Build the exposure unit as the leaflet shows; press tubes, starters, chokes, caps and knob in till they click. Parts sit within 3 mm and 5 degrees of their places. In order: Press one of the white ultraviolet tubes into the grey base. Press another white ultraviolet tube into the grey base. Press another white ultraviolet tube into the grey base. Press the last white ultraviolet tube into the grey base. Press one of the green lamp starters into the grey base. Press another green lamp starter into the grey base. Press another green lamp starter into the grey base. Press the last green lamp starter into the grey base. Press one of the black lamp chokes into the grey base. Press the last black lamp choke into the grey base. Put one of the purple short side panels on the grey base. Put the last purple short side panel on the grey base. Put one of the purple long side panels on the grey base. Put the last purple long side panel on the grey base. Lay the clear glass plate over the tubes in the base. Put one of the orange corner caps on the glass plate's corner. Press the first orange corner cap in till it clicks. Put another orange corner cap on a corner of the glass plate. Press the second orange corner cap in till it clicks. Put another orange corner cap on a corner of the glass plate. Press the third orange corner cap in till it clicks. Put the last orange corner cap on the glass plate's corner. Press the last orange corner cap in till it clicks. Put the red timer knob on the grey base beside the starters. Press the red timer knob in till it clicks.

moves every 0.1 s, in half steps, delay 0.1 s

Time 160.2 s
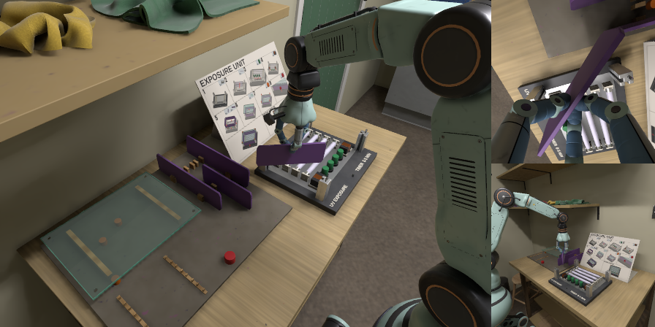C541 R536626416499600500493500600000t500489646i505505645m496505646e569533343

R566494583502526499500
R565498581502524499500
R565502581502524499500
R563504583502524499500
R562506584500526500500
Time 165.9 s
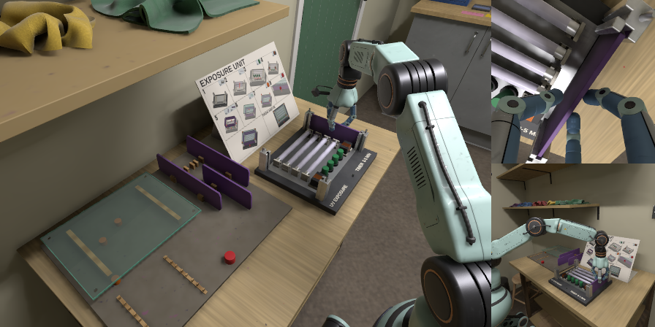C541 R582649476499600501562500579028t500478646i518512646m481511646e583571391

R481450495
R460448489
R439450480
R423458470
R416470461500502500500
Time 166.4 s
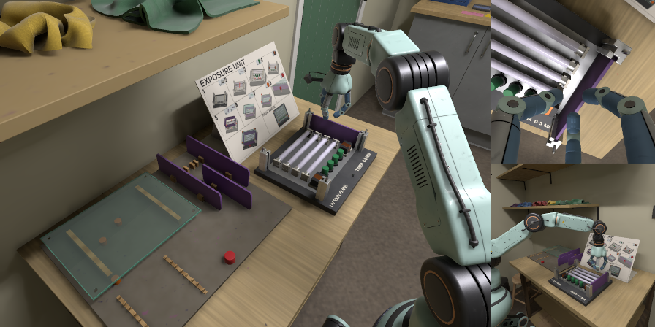C541 R572636473499600501562500579028t500478646i519511646m481511646e580566387

R412480451
R412490441
R415498438
R417502434
R419506430
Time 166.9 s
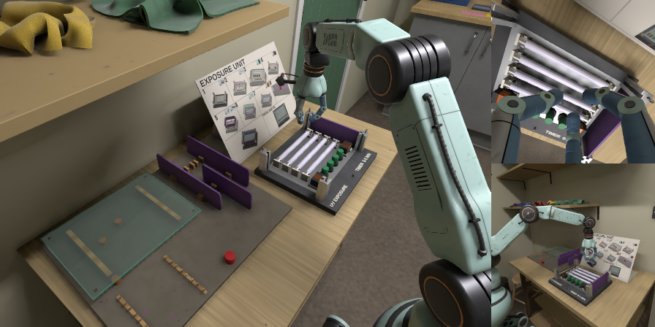C541 R548633458499600501562500578028t500478646i519511646m481511646e569555376

R420510431498502501500
R420512431
R420514431
R420514431
R420514431
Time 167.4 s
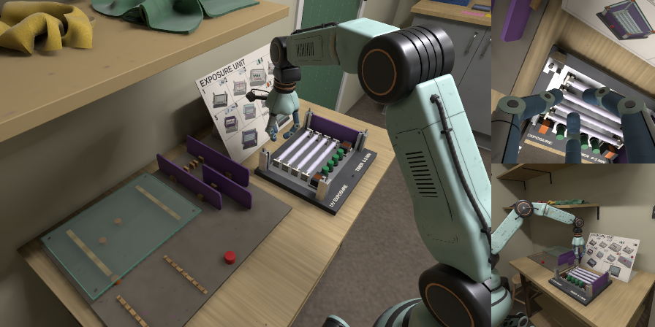C541 R529635441498600501563500578028t500478646i519511646m481511646e561548364

R421516433500502500500
R420516434
R421518436
R423518439
R430516444
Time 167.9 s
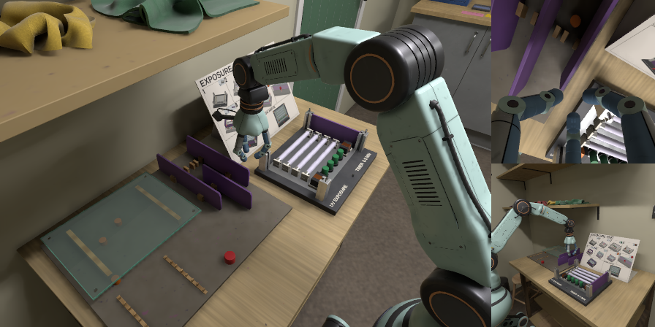C541 R507640423499600501564500577028t500478646i519511646m481511646e553546356

R439514452497500500500
R451512463
R466510474
R479506484
R492504494
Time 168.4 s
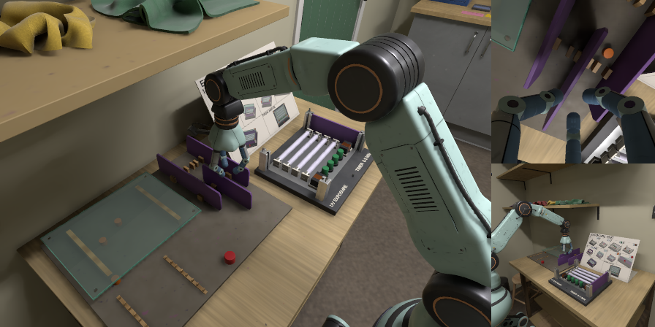C541 R491644411499600500564500577028t500478646i519511646m481511646e547548353

hold
hold
hold
R500512500502500499500
R500526500
R498532501
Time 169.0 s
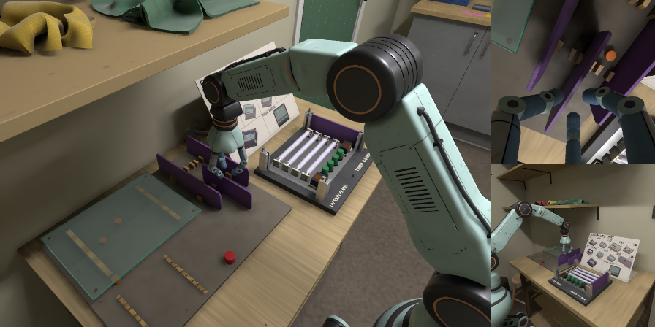C541 R490645410499600501564500577028t500478646i519511646m481511646e546548353

R498532501
R500526500
R502520499
R502512499
hold
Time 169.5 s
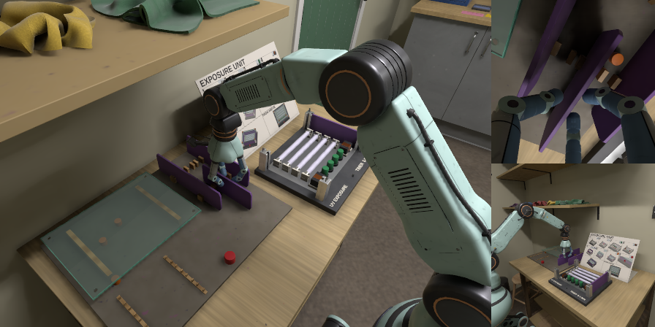C541 R490653410499600501564500577028t500478646i519511646m481511646e544551355

hold
hold
Rt500504500i496498500m503498500
hold
Rt500504500m503498500
Rt500504500i496498500m504498500
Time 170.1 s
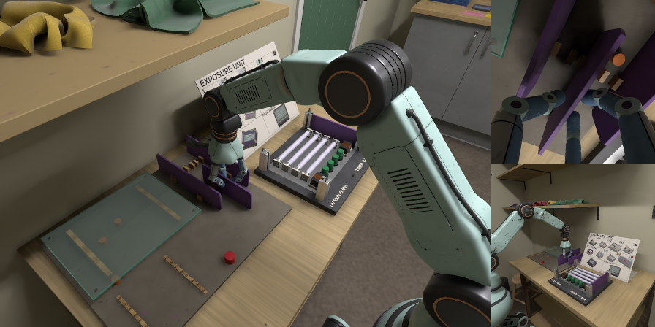C541 R490653410499600501564500577022t500481646i516509646m484510646e544551355

Rt500504500i496498500m504498500
Rt500504500m504498500
Rt500504500i496498500m504497500
Rt500504500i496498500m504497500
Rt500500501m504497500
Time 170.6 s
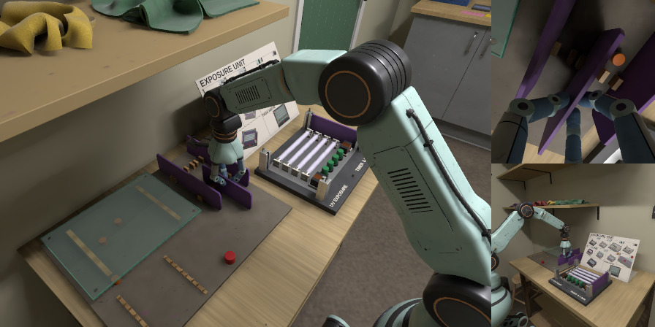C541 R490653410499600501564500577011t500487646i511507647m489507647e544551355

Rt500499500i501500500m504497500
Rm505497500
Rm505496499
Rt500507497i492495496m508495495
Rt500519490i478487485m521487483
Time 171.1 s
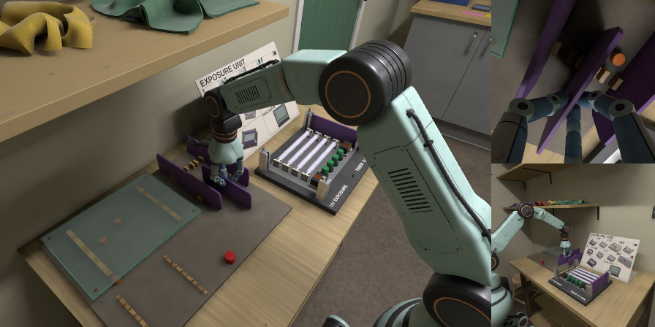C541 R490653410499600501564500577008t500485647i511507647m494504647e544551355

Rt500529482i468482473m530481470
Rt500530479i468481469m532480466
Ri469482470m531480467
hold
Rt500528480
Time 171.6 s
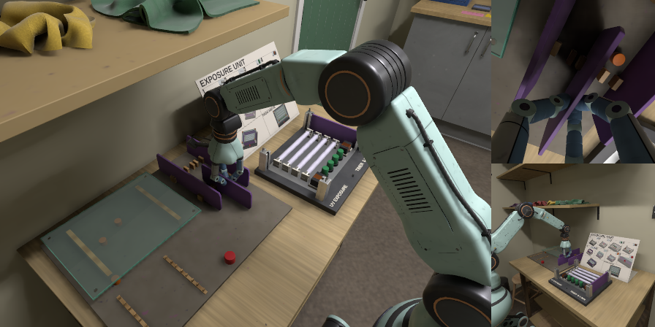C541 R490653410499600501564500577000t500489645i506504644m496504645e544551355

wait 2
R500476500
R503456500
R512460495
R524476491
R537478485
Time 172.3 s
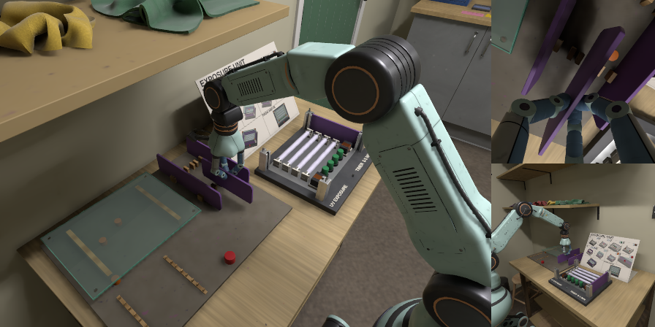C541 R491647410499600501564500577000t500489645i506504644m496504645e547548353

R550472482
R566466482
R575462484
R582460492499498498500
R587458501
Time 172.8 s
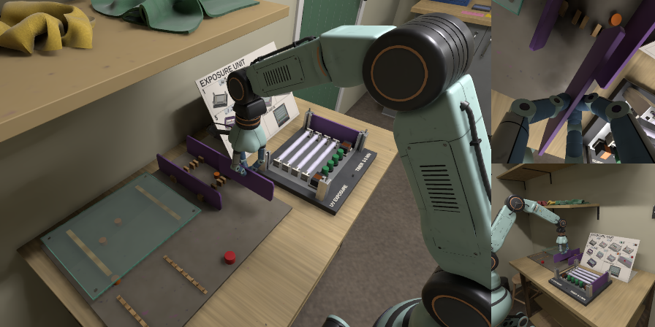C541 R504640406499600501564500577000t500489645i506504644m496504645e557538346

R589462517500498497500
R586470532
R577480543500498500500
R565490547
R553496545
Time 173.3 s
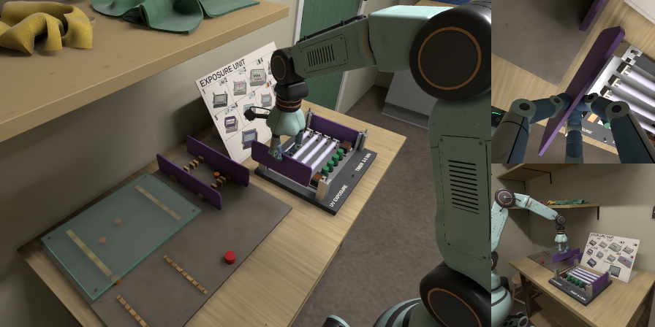C541 R529630411499600501562500578000t500489645i506504644m496504645e567532341

R539502538
R527506527500498497500
R517508517
R508504509
hold
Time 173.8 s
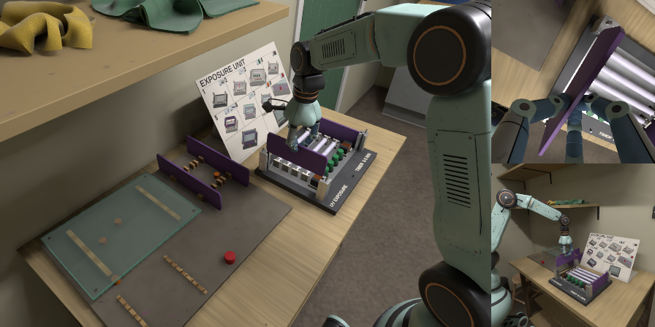C541 R539631420500600501561499579000t500489645i506504644m496504645e569534345

R500500500
hold
hold
R498504501498502501500
R498506501497504503500
R500506503
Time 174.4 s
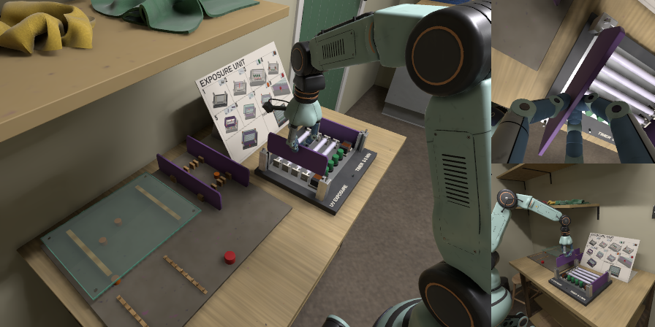C541 R540631420500600501562500579000t500489645i506504644m496504645e568534346

R500506500
R500506500
R500508500
R500510500
R500512500
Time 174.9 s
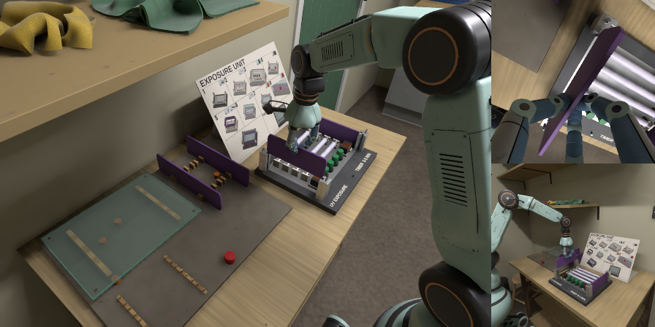C541 R540633420499600500563501578000t500489645i506504644m496504645e568535347

R500512500
R500512500
R500512500
R500510500
hold
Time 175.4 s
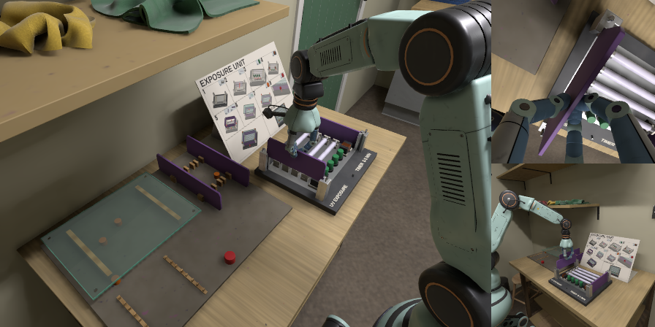C541 R540636420499600500563501578000t500489645i506504644m496504645e568536348

hold
hold
hold
R500510500
R500522500
R500534500
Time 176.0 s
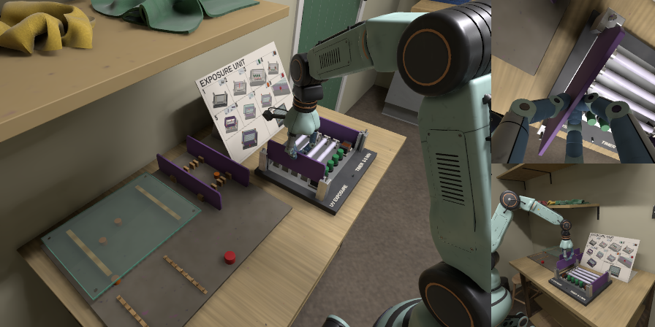C541 R540639420499600500563501578000t500489645i506504644m496504645e567536349

R500540500
R500540500
R500538500
R500530500
R500520500
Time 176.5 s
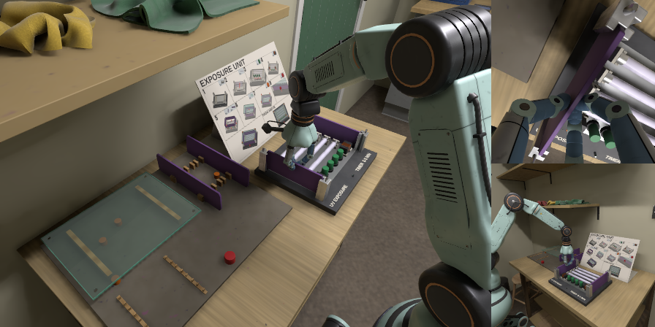C541 R540649420499600499563501578000t500489645i506504644m496504645e566539353

R500510500
hold
Rt500528481
hold
Rt500522486i475485479m525484477
Rt500508496i491494494m510494494
Rt500499500i501500500m499500500
Rt500497500i502501500m498501500
Rt500496500i504502500m496502500
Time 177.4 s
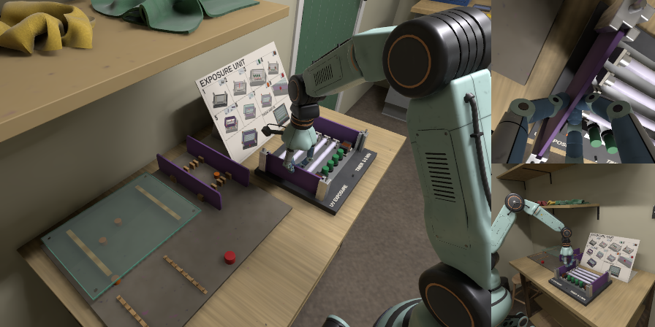C541 R540650420499600500563501578004t500487646i508505645m495505646e565539354

Rt500490500i508504501m488505500
Rt500489500i509504501m488505500
Rt500495501m490504501
Rt500500501i504502501
Ri502501501
